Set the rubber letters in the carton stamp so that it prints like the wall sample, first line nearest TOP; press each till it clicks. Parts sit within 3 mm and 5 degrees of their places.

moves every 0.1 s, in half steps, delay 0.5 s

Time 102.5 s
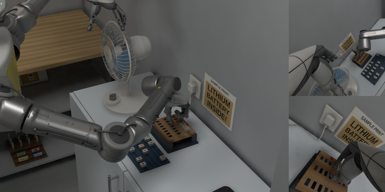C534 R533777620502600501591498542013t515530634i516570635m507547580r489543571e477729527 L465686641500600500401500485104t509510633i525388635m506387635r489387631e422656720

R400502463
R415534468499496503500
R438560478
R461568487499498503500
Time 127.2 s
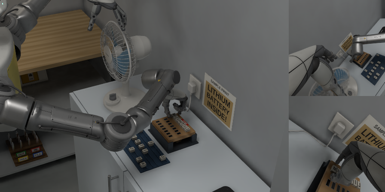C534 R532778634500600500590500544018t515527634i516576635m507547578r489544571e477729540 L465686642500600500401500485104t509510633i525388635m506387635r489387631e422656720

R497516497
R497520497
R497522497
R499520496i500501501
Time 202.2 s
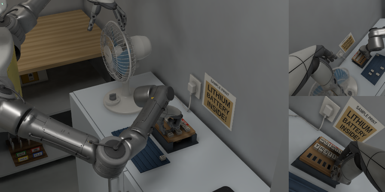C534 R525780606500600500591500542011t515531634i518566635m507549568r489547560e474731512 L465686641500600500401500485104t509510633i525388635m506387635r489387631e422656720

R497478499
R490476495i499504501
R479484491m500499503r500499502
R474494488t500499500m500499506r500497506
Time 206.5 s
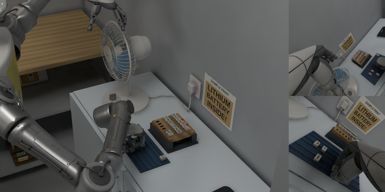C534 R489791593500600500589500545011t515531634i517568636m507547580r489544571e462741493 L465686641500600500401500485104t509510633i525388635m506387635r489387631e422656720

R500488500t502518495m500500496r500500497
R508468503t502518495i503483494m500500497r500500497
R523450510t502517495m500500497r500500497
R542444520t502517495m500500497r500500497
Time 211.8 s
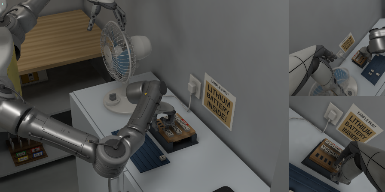C534 R519777607501600500590499543016t515529635i516574636m507547580r489543571e474730511 L465686641500600500401500485104t509510633i525388635m506387635r489387631e422655720

hold
R480502497e499508503
R461486498e499502498
R434486499i501495500e498502494
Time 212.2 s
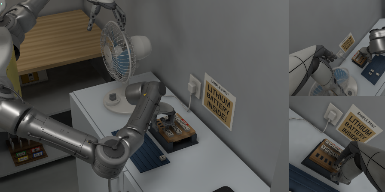C534 R519777608502600501590498543015t515529635i516573635m507547580r489543571e474731511 L465686641500600500401500485104t509510633i525388635m506387635r489387631e422656720

R408492499i500499500e495506491
R395510499498498501500i499501500e488524492
R397524500
R408536500501498502500
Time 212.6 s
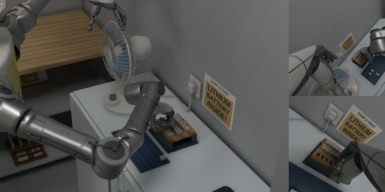C534 R515776607501600501590499543015t515529635i517572635m507547580r489543571e473731510 L466686641499600500401499485104t509510633i525388635m506387635r489387631e422656720

R421542500
R444540500498498501500
R466532500498498501500
R482518498
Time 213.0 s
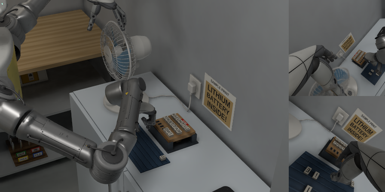C534 R498777607501600500590499544014t515529635i516571636m507547580r489543571e472734508 L465685641500600500401500485104t509510633i525388635m506387635r489387631e422656720

hold
hold
hold
R499508498
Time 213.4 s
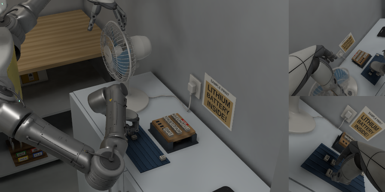C534 R483786607501600500589499545015t515529635i516572635m507547580r489543571e469740508 L465686641500600500401500485104t509510633i525388635m506387635r489387631e422656720

R497518499
R497520499e491516499
R500514500e491516499
Re496508500
R497502499
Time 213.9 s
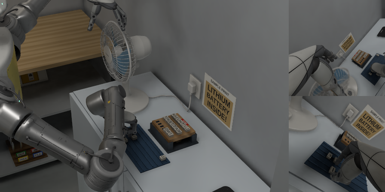C534 R482787607500600500589500545015t515529635i516572635m507547580r489543571e468742508 L465686641500600500401500485104t509510633i525388635m506387635r489387631e422656720

R497500499i500501500
hold
Rt500503500i500498500
Rt501506500i500496500
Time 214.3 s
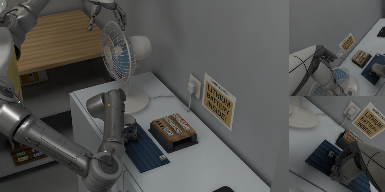C534 R482791607500600500589500545014t515529635i516571635m507547580r489543571e467744508 L465686641500600500401500485104t509510633i525388635m506387635r489387631e422656720

Rt501506500i500495500
Rt501506500i500495500
Rt500501500i500495500
Rt501506498i501494498m500500499
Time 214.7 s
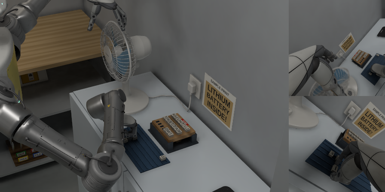C534 R482792607500600500589500545014t515529635i516571635m507547580r489543571e467745508 L465686641500600500401500485104t509510633i525388635m506387635r489387631e422656720

Rt501513496i502489496m500500497r500501497
Rt502519493i503485494m500500496r500500497
R499494498t502518494r500500497
R504476500t501518494i502484494m500500497r500500497
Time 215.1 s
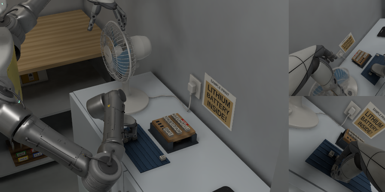C534 R482792607500600500589500545007t516534635i516568636m507547580r489543571e467744508 L465686641500600500401500485104t509510633i525388635m506387635r489387631e422656720

R516458503t501517495m500500497r500500497
R538448505t501517495m500500497r500500497
R559444508t502517495i503484495m500500497r500501497
R573452511t502517494m500500497r500501497e519466512
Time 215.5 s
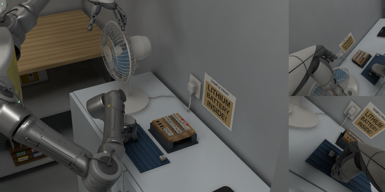C534 R482792607500600500589500545005t516535634i517566635m507547577r489544568e467744508 L465686641500600500401500485104t509510633i525388635m506387635r489387631e422656720

R579462511t502517494m500500497r500501497e516474513
R583472511t501517494m500500497r500501498e515476516
R585478511t501516495m500501497e514476520
R581488512t501516495i502483494r500502499e510486522
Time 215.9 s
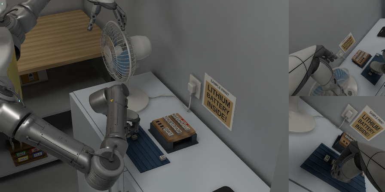C534 R486784608500600500589500545005t516535634i517566635m507547574r489544565e469739509 L465686641500600500401500485104t509510633i525388635m506387635r489387631e422656720

R573494511502500499500t502516495
R554504507t501517495
R536510504t502517495
R515510501t502517494
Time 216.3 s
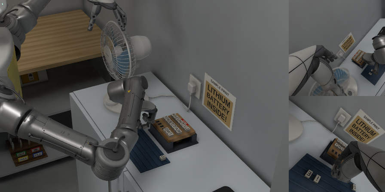C534 R506775611500600499589501545005t516536634i518566635m507547569r489545561e474731513 L465686641500600500401500485104t509510633i525388635m506387635r489387631e422656720

Rt502517494
Rt502517494
Rt502517494
Rt502517494
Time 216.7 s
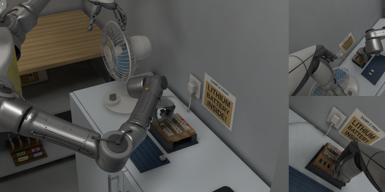C534 R520775613499600500589501545005t516536634i517566635m507548568r489547560e476730517 L465686642500600500401500485104t509510633i525388635m506387635r489387631e422656720

R497506499499502498500t502517495
R496512500499504498500t502517495
R496512500t502517495
R497510499t502517494
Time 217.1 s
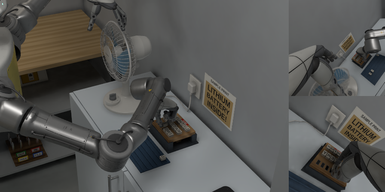C534 R521776613500600500589500545005t516536634i517566635m507548568r489547560e476730517 L465686641500600500401500485104t509510633i525388635m506387635r489387631e422656720

R499508498t502517494
R497504499t502517494
Rt502517494
Rt502517494
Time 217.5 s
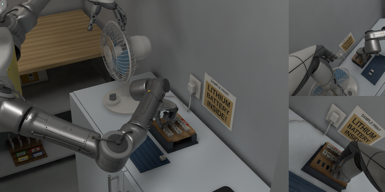C534 R521778614500600500590500544006t516536634i517566635m507548568r489547560e475731518 L465686641500600500401500485104t509510633i525388635m506387635r489387631e422656720

Rt502517494
Rt502517494
Rt501513496i502488496
Rt500504499i500496499
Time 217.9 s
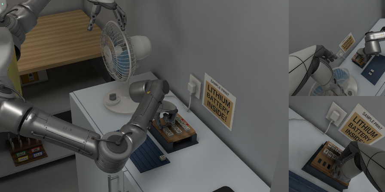C534 R521780614500600500590500543006t516535634i517566635m507548568r489547560e475731518 L465686641500600500401500485104t509510633i525388635m506387635r489387631e422656720

Rt500499500i500501500
hold
Ri500501500
Rt500499500i500501500
R499500498t500498500i500503500
Rt500496500i500505500
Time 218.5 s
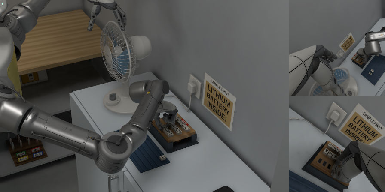C534 R521780614501600500590500543006t516535634i517566635m507548568r489547560e475731517 L465686641500600500401500485104t509510633i525388635m506387635r489387631e422656720

Ri500506500
Rt500499500i499506501
R499498498i499506501
R499488498i499506501
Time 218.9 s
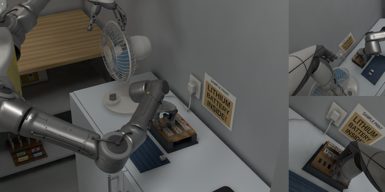C534 R521780614500600500590500544009t516533634i517567635m507548568r489547560e475731518 L465686641500600500401500485104t509510633i525388635m506387635r489387631e422656720

R497478499i499506501
R490476495i499505501
R481482490i500501501m500500501r500499501
R476492488t500499500i500497500m500499506r500498505e494510489
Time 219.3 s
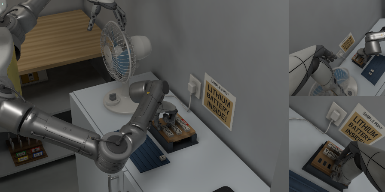C534 R521780613500600500590500544013t515530634i517569635m507548568r489547560e475732517 L465686641500600500401500485104t509510633i525388635m506387635r489387631e422656720

R477500490m500498508r500497507e493514492
R485508495m500499507r500498507e497508497
R495514498m500500505r500499506
R497518499m500501504
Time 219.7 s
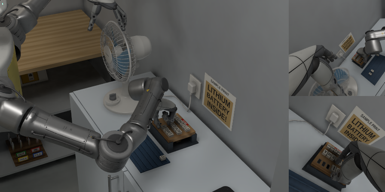C534 R520776613501600500590500544016t515530634i516575636m507548568r489547560e475730517 L465686642500600500401500485104t509510633i525388635m506387635r489387631e422656720

R497524499m500500502
Rm500500501
hold
hold
